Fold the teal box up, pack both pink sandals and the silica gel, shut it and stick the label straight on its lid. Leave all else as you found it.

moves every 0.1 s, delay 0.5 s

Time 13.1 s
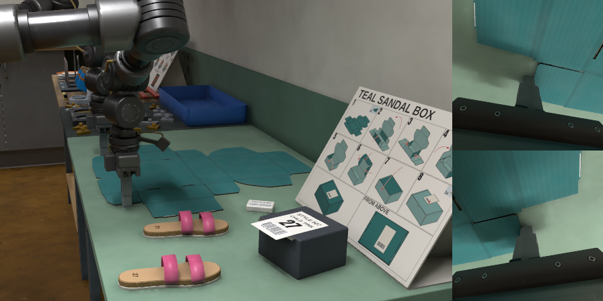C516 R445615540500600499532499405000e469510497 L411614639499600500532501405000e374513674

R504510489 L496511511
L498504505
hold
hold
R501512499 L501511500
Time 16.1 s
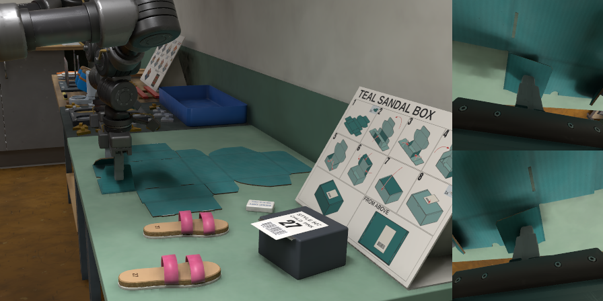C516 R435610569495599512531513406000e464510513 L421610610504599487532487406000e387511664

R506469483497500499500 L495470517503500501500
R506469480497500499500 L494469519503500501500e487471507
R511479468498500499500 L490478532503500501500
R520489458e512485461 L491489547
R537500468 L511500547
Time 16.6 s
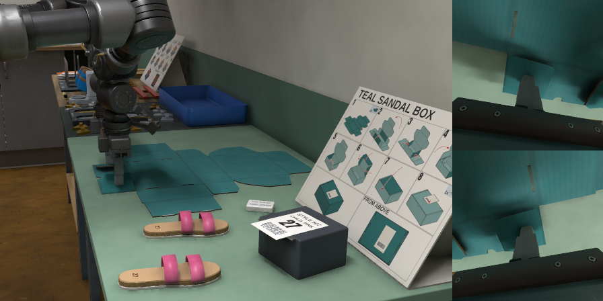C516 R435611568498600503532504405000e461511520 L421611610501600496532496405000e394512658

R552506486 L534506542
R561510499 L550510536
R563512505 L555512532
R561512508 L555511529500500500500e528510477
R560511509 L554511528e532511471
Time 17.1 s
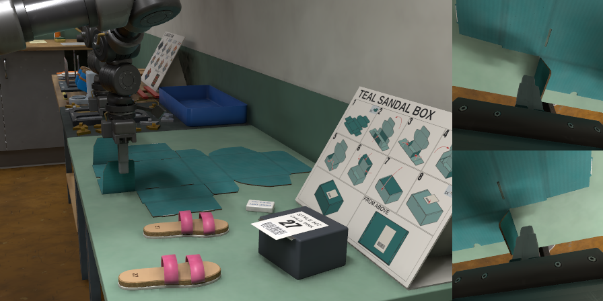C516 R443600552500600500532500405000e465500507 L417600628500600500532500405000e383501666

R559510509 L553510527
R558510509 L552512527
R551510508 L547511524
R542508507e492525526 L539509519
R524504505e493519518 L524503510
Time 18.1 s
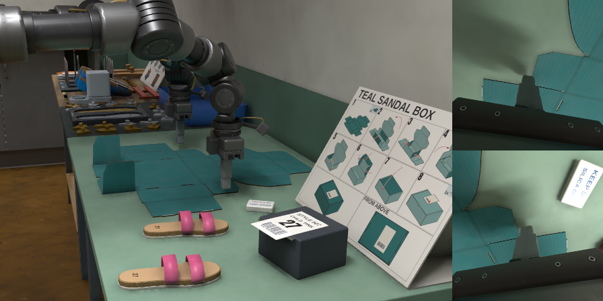C516 R501610557499600500532500405000e465514512 L466610659499600499532500405000e407520640

hold
R499499500
hold
hold
hold
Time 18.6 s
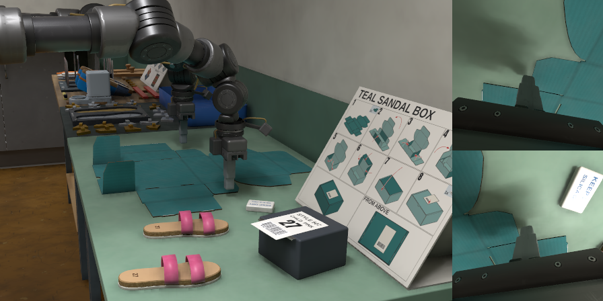C516 R502610557500600500532500405000e464516514 L467610659500600500532500405000e410522636

R499506502 L500505501
R498511504 L500511503
R498513505 L500514503
R499512505 L501512502500501500500
R498508506e497512507 L501507499
R498502506e497508506 L502502495
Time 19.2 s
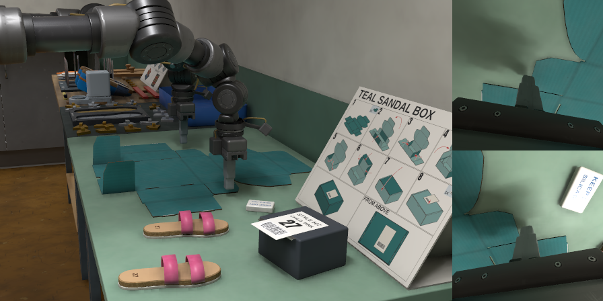C516 R502610557500600500532500405000e464516513 L467610659500600500532500405000e410522636

R499499504e498503504 L501498495
R499495503 L501495497
R499488504 L502488497
R498482505 L502482495
R497478507 L502478491
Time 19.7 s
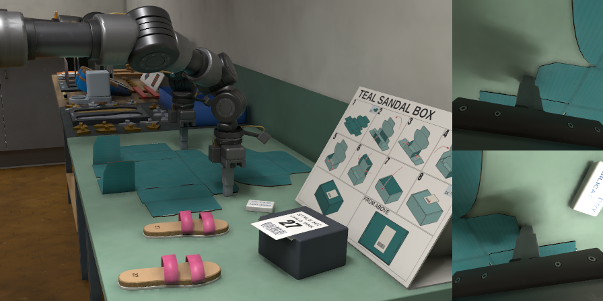C516 R501615560500600500532500405000e463521517 L468615660500600500531500405000e410528634

R497479508 L502479491
R500493500 L500494500
R503508490 L497509511
R504510489 L497511511
hold
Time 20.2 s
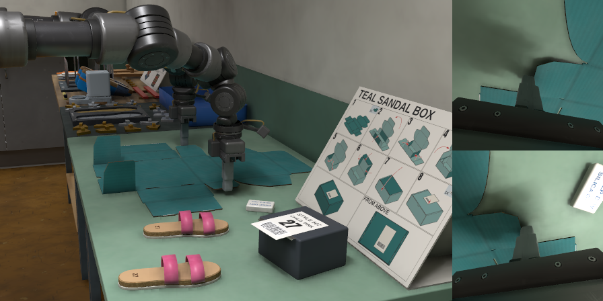C516 R501611561500600499532499405000e462519518 L468611659499600501532501405000e410524634

hold
R499499499
hold
R501500500e500505500 L500500500
Re501513501
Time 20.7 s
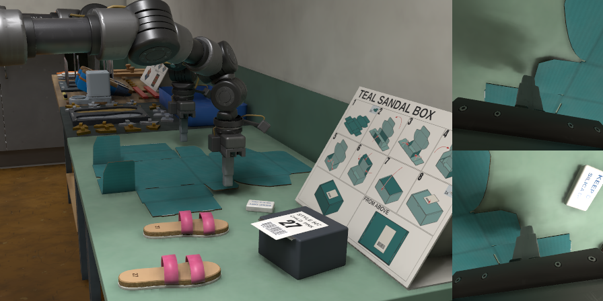C516 R501609559499600500532500405000e463518515 L468609661500600500531500405000e410522636

Re501514501
Re500512501
Re499513502
Re499513503
R499504500 L500504500
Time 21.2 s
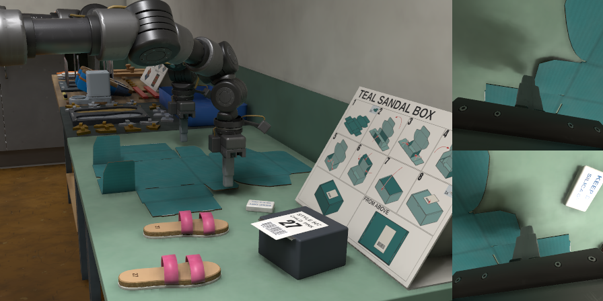C516 R502609559500600500532500405000e464518515 L467609661500600500531500405000e410522636

R499515500 L499514501e501514496
R499520501 L500520500e501518494
R498514505 L502514495e502512494
R498502508 L503502492e501501496
R497491508e498490506 L502491493e500492500
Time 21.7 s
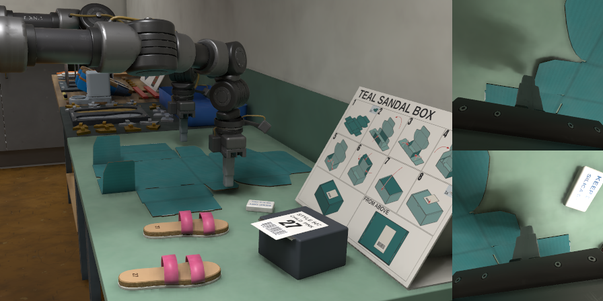C516 R502609559500600500532500405000e463525515 L467609661500600500531500405000e410522636

R497484506e501484501 L501485494e500488502
R497482508e500482502 L502482492e500485502
R497483510e498483505 L503483490e500485501
R496483513e496484509 L504483487e501486499
R494484517e493486513 L505485483e502488496
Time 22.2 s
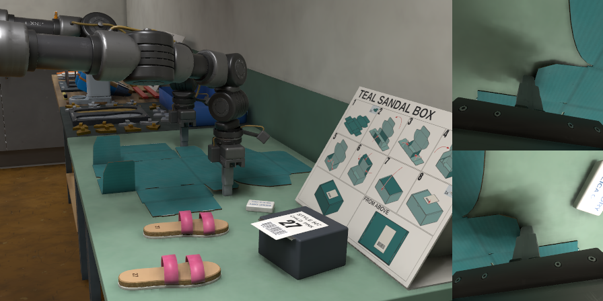C516 R501615561499600500532500405000e461530519 L468615659500600500531500405000e411528634

R493486522e489489519 L506487479e503489493
R491490526e486493524 L508491474e505492490
R490496531503500501500 L509497469497501499500e504498491
R491499529504500501500 L510499472495500499500e503499493
R492501526507500502500 L508501475493500498500e500501498
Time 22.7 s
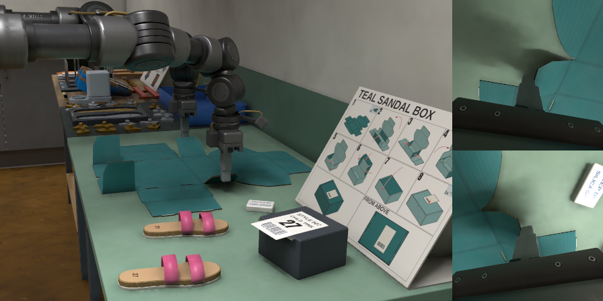C516 R500607564500600499532499405000e461521521 L469606656500600501532501405000e411520634

R492505524508500503500 L507504475492500498500e500503500
R494508521507500502500 L507507478493500498500e500505499
R493514519505500501500 L505513481495500499500e502511495
R496517516 L505516484497500499500e503514492
R496519513500500500500 L504519487500500500500e504515488
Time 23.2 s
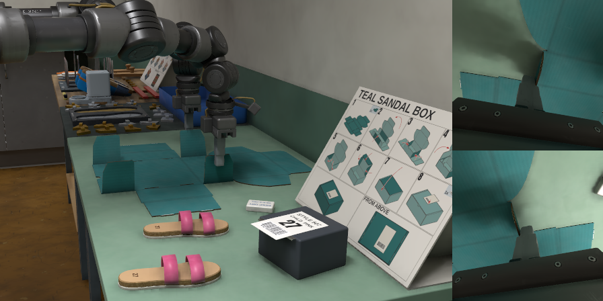C516 R496602577499600503532503405000e454518531 L473602643501600497532497405000e412517630

R497519509497500499500 L503519491503500501500e506515483
R499516506495500498500 L502516495505500501500e505514482
R499510502495500498500e490508509 L501511498506500501500e504510484
R499502498495500498500e499494501 L499503501505500502500
R503488492496500499500 L497488508504500502500
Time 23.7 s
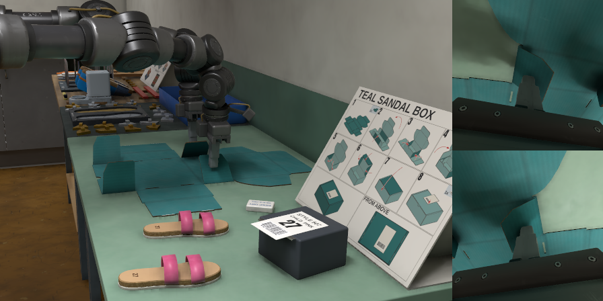C516 R492607588496599513531514406000e450525536 L477607632504599487531486406000e413521628

R506476486496500499500 L496476515504500501500
R506469484496500499500 L495469518504500500500
R506472478497500499500 L492471521503500501500
R510481463 L487480535
R511492449 L480492546
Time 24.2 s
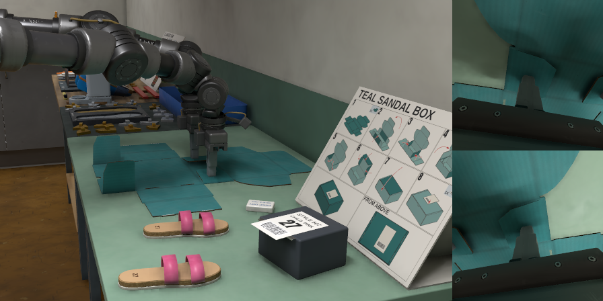C516 R490613590498600505532506405000e443530543 L478613630502600494531494405000e416526620

R501501442e541483430 L468502547
R488507442 L456508541
R478510443 L449511536
R474512444 L448512532
R474515444 L448513531
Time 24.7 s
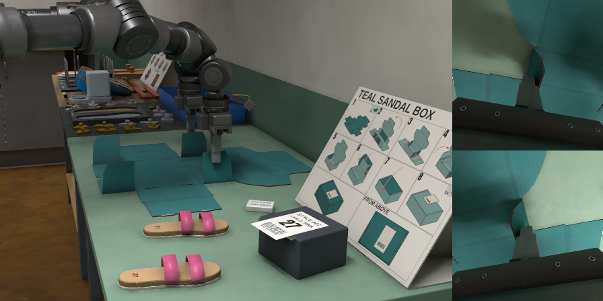C516 R494601579500600500532500405000e452515533 L473600642500600500531500405000e413516628

R476515447 L451514529
R479514454 L458513525
R484509466 L469509518
R491505482 L483504510
L495501503
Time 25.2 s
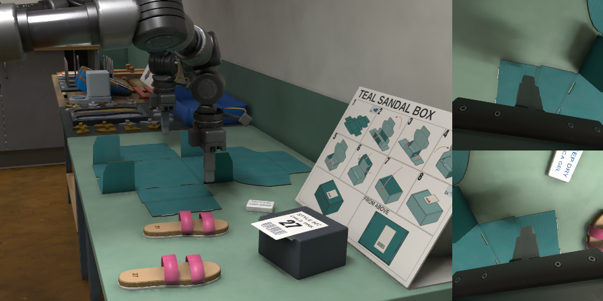C516 R489604548501600500532500405000e470510495 L451604663500600500531500405000e393511658

R500501500
hold
hold
R500511500 L501511499
R501520501 L502520498
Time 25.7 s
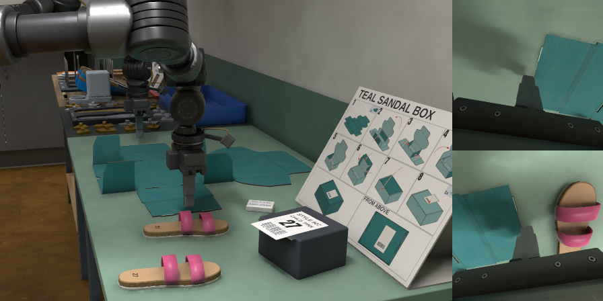C516 R480610527500600500532500405000e472512474 L431610674500600500531500405000e376512673

R501517504 L503517496
R500505507 L503505494e504501497
R498498505 L502498495e502494499
R499494502 L501494498e500494500
R499488503 L502488497
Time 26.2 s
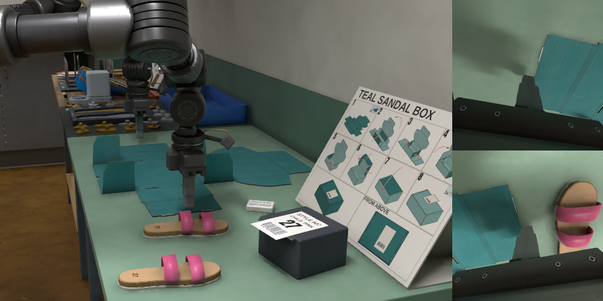C516 R480611527500600500532500405000e472513475 L431611674500600500531500405000e377513672

R498483504 L502483496
R497480507 L502480493
R497479509 L502479491
R496480512 L504480488
R496481515e498485508 L505481486
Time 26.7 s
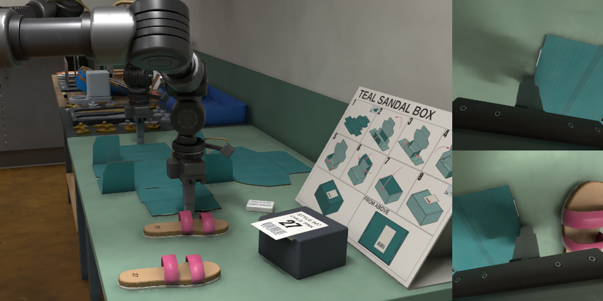C516 R480615529500600499531499405000e472515477 L432615673500600500532501405000e379515671

R495484517 L506484484
R495486518 L506487483
R494489520 L507490481
R493493522 L507493479
R493497523 L508497477
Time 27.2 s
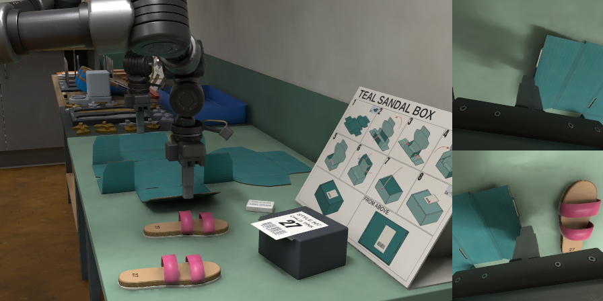C516 R479605531500600499531499405000e472509478 L433605670499600501532501405000e378509671

R494499522 L508500478
R495501518 L506502482
R496502511 L503502488
R501497497 L499496502
R505489484 L495489516
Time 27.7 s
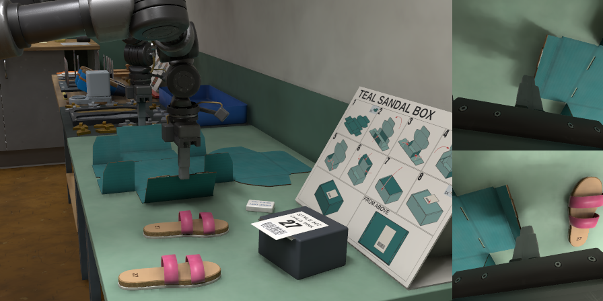C516 R476598540500600499531499405000e471504485 L436597662500600501532501405000e380504669

R507485476 L492485523
R507484477 L492483522
R505482485 L495482515
R501481496500502500540 L500482507500498500540e496486499
R496489513500512500540e496487513 L508489501500490500540
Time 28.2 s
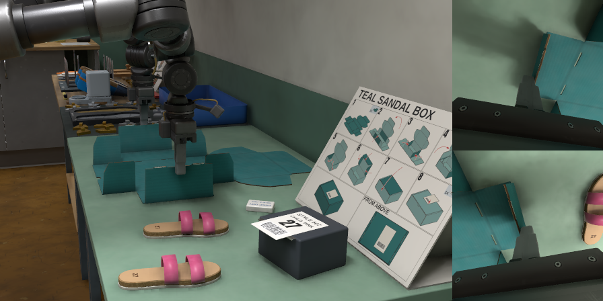C516 R475597546500600500532500405000e470504490 L438597655500600500531500405000e383504667

R491497528500523500540e494488530 L517496499500481500540
R489502536499528501540 L522502499500476500540
R488503539500530501540 L523503499500475500540
R487504541502530503540 L522502498500475500540
R486505543504529504540 L521501497500475500540
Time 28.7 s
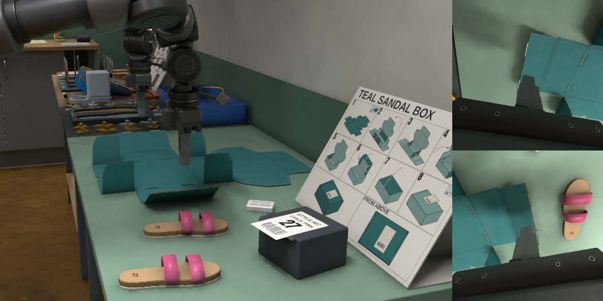C516 R477588538500600500531500405003e470499481 L435588664500600500532500405000e378499669

R485506547506528506535 L521501497501475500540e521502480
R484508550507527508500 L522501498501476500532e521501478
R483509551508527509500 L523501498500476500500
R483508551509527509500 L522502498500475500500
R484508551509527509500 L521504497500475500500
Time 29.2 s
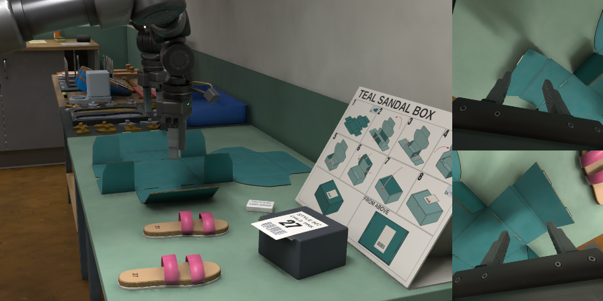C516 R471589556498600501482501402075e467499498 L446588664500600499568500427063e387502663

R484508551509528509500 L521506495500476500500
R483508551509528509500 L520511491499476500500e523518468
R484511551509526508500 L520517487498476500500e521520468
R485523546507521506500 L518525483497476499500e516528471
R487535540504514504500 L516531479496477499500e514534473
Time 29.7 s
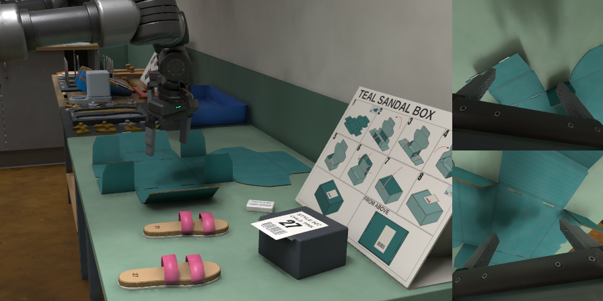C516 R462593582488598517435505424110e465510511 L458589663500600500594500465110e399505651

R491538529502507502500 L513529481495481499500e509531477
R494535519 L510524484496485500500e506524482
R498525508 L506512491e503513490
R499516501 L502504496500498500500e501504497
R500508499
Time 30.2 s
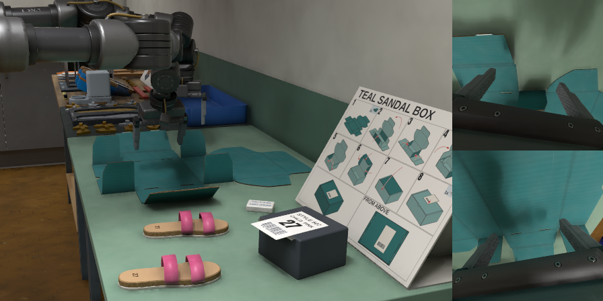C516 R454600609486592537407501463110e459525523 L468596657501600497600500509110e410517635

hold
hold
hold
hold
hold
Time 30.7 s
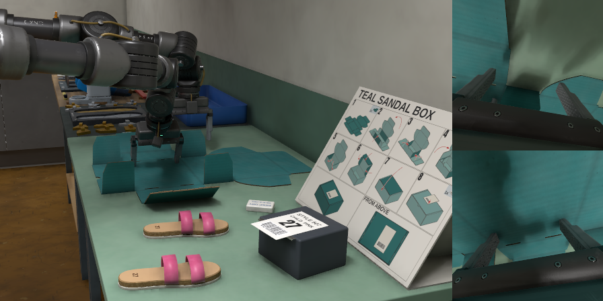C516 R451614618487591540405500469110e452535531 L473606650502600492595500531110e413527627

L502501502
hold
hold
L501501501
hold
L501501501
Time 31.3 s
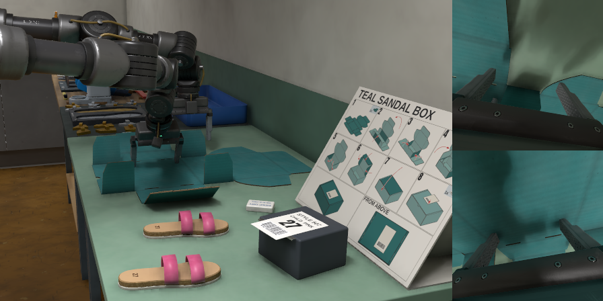C516 R451614618487590541405500469110e452535531 L473606650503600492595500531110e413527627

L502502497
L503503486
L504504476500499500500
L505504474e503498492
L504504479500500500478e501495500
L501503489e498493508
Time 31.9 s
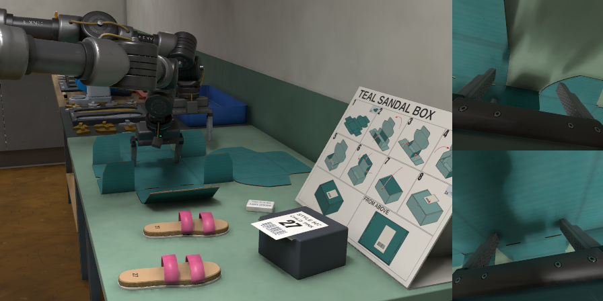C516 R451614618487590541405500469110e452535531 L473606651503600492595500531110e413527627

L496498496e495490516
L492488498501500501500e492481523
L488480497502500502500e490475527
L483477495503500502500e487472532
L478477494503500502500e484470529
